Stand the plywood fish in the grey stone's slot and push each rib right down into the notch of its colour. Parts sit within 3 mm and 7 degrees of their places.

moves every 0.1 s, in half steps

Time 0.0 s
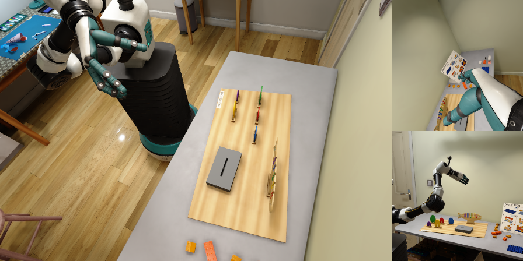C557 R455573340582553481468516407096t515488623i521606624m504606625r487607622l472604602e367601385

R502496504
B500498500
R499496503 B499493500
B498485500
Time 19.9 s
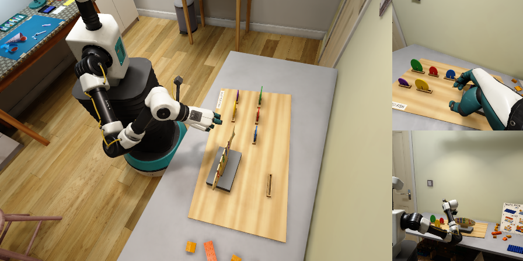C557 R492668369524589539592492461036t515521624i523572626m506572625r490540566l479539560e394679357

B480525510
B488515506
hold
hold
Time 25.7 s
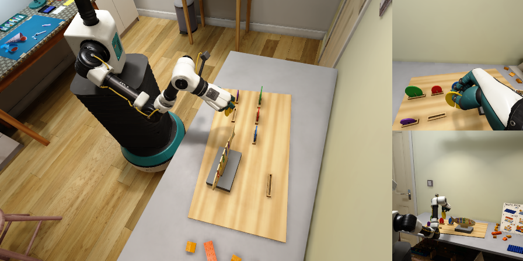C557 R512661383541585534569495427000t514538624i523551625m502551624r490543556l478542551e426684401

R477454442500540500500
R477458442500540500500i495481491
R477460442502540499500
R477464442502540499500
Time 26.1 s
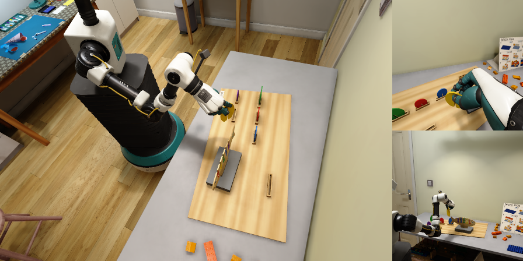C557 R509655372549584523549496413000t514538624i524550626m502551624r490543556l478542551e428680399

R478468444502540499500
R478472444502540499500
R478478444500540500500
R478480444500540500500
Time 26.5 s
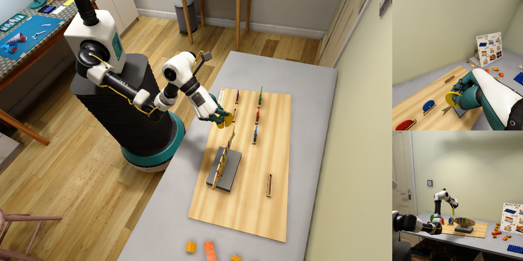C557 R505649358554584508519497402000t514538624i524550625m502551624r490543556l478542551e430675397

R478484444501538497500t504532484i494481490m503487493
R480486443501540497500
R480492443502540499500
R481494445502540499500m500488493
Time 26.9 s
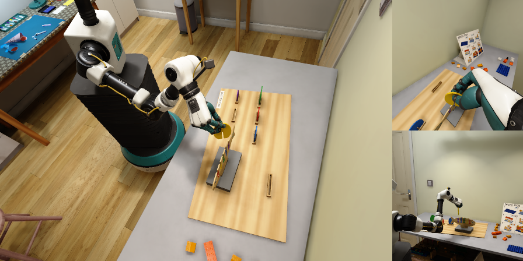C557 R501647345555583495492499400000t514538624i523550625m505552625r490543556l478542551e431672395

R480494443500540500500
R480496443500540500500
R480496443502540499500m502486492
R481500447501538497500
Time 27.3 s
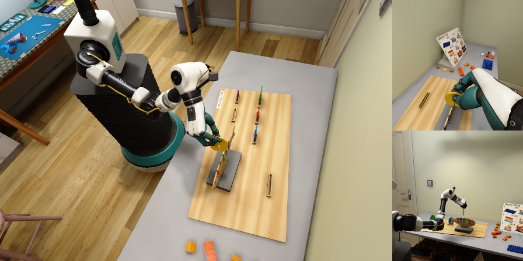C557 R497648333552583480464500407000t514538624i523550625m507552625r490543556l478542551e433667393

R484504455499532498500m501487493
R487512466500524500500m497491495
R490516480500516500500
R494520494m497488494
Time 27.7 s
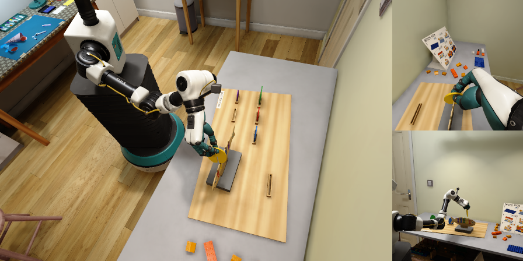C557 R495651326549583473450500413000t512539624i523549625m507555626r490543556l478542551e433665391

R498516501t507531485m498485493
R499506503m499484492
hold
hold
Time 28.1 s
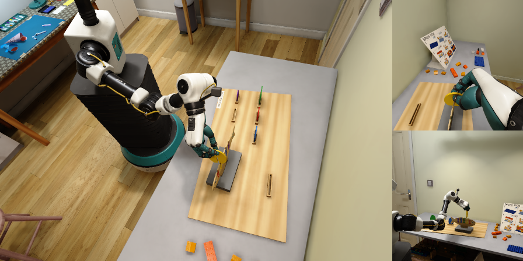C557 R495653326549583472450500413000t512539624i523549625m504554626r490543556l478542551e432667391

Rt508531484m501484490
hold
hold
Rt507532484m500487493
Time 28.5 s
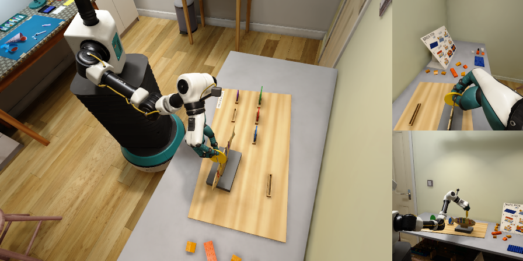C557 R495653326549583473450500413000t513538624i523549625m506552625r490543556l478542551e432667391

hold
hold
Rt507532484m497488493
hold
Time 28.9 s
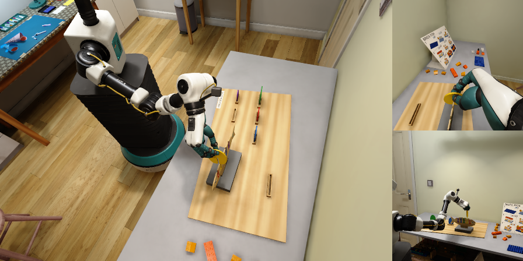C557 R495653326549583473450500413000t513538624i523549625m509553625r490543556l478542551e432667391

hold
R499498504502504499500
R499500504504508499500
R500500506506512498500t508532484m496487493
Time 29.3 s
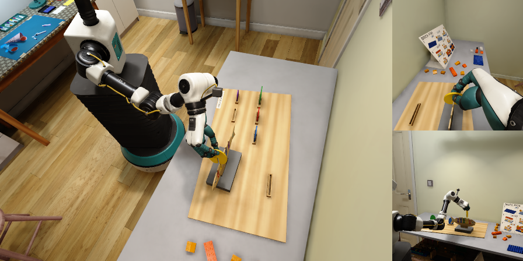C557 R495653326548583472447502415000t513538624i523549625m509553625r490543556l478542551e433666392

R499500504506512498500
R499500504506512498500
R499502504504510499500
R499506504503508497500t509532484m496486492
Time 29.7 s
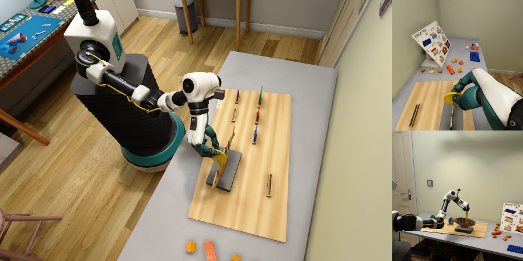C557 R495654326547584472442505419000t514538624i523549625m509553625r490543556l478542551e434664393

R499510503504506499500
R504510501503502503500
R511508496502500508500
R512514498502500508500
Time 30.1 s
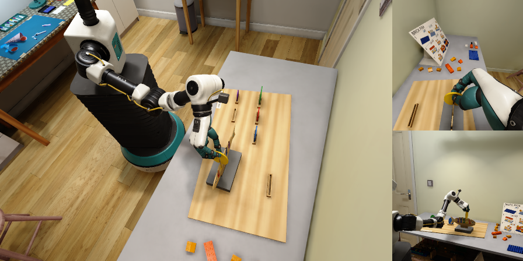C557 R497657326544586473439506421000t514538624i523549625m507553625r490543556l478542551e435662393

R508520499502500506500
R504524501501500504500
R502522499501500504500
R501512502
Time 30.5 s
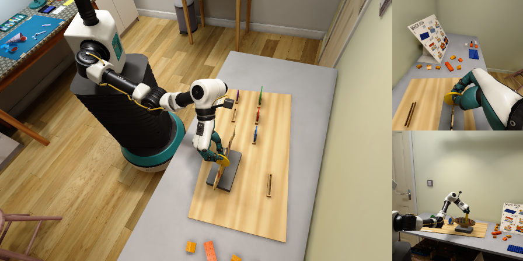C557 R498662326541587474439505421000t514538624i523549625m507553625r490543556l478542551e436662394

hold
R497498503
hold
hold
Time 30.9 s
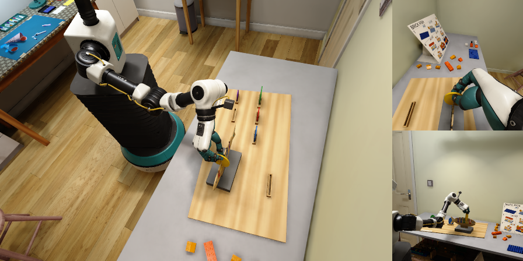C557 R498662326541587474439505421000t514538624i523549625m507553625r490543556l478542551e435663394

R500510500498496501500t510532484i495482491
R502522499496492501500
R501534502494492502500
R500534506494496502500
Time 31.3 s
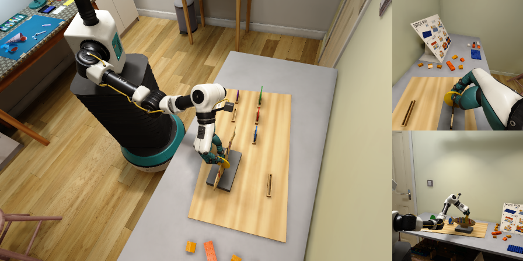C557 R498667325542587473442502418000t517538624i524550626m507552625r490543556l478542551e434666394

R500534506
R500538506499500503500
R501538504t501531484i495483492m498486492
hold
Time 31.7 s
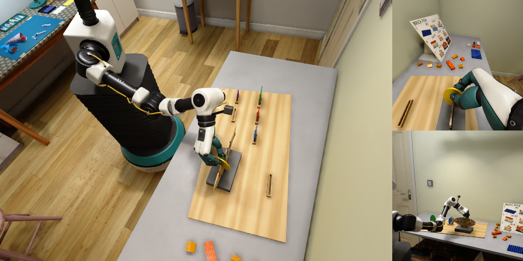C557 R498671326541586471442500418000t521539624i523552626m506552624r490543556l478542551e432670394

hold
R500500506
hold
hold
Rt504530485i497481491
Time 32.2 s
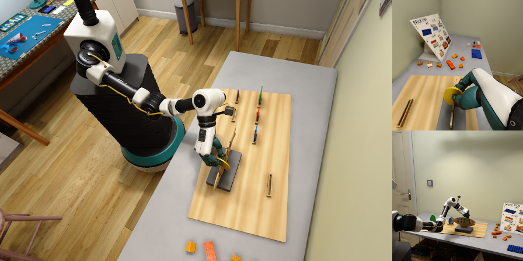C557 R498672326541587471442500418000t516540623i521552626m506552625r490543556l478542551e432671395

hold
Rt502520492i498487495m500490495
R499496503t499505499i497496499m500498499
R499494503t498499500i497502500m500502500
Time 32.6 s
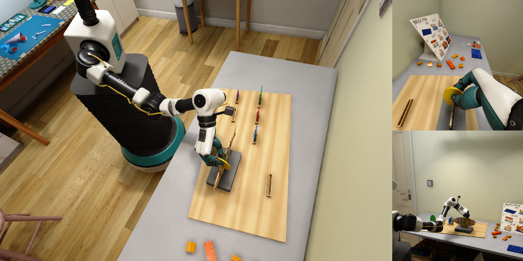C557 R499672326541587471442500418000t518538624i524552626m507553625r490543556l478542551e432670395

R499494503499500498500t499497499i497504500m499504500
Rt499494500i497508500m500507500r500499501l500500501
Rt499482500i499522499m499518500r500498504l500498503
R499490503t498485500i501519498m500515500r500499503l501498505
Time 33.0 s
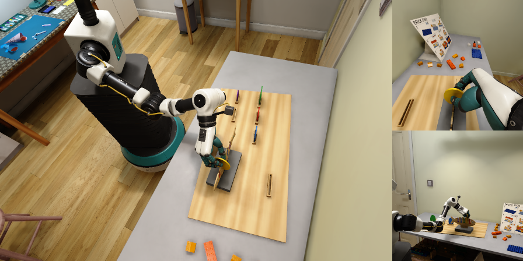C557 R499672326542586471443501418017t516530624i521561627m506563625r490542557l478542552e432671395

R499478503500498500500t499492500i502512499r500498506l501498506
R504466501496494501500i502503500r500500504
R520464498490486503500i502500500r500500504
R534474495485478505500i501499500r500500502l500500502
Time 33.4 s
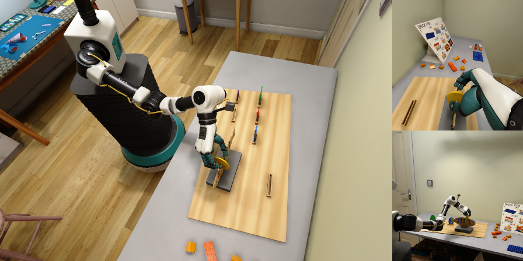C557 R501668325542586471446498416036t515522624i523573625m506572625r490541563l478540558e433668395

R542484495482472504500r500500502
R542494495482470504500
R539502496484474503500r500499501
R529512497489480504500r500499501
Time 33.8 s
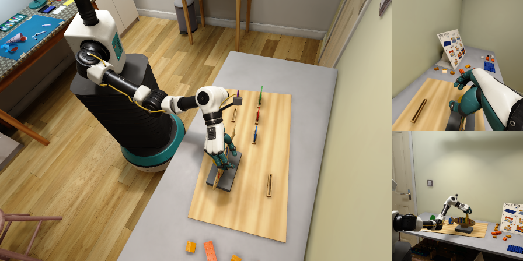C557 R509666324545584470464486408036t515522624i524572625m506572625r490541565l478540559e434668396

R515522501
R505530503496496499500
R499534503
R497538503l501499501
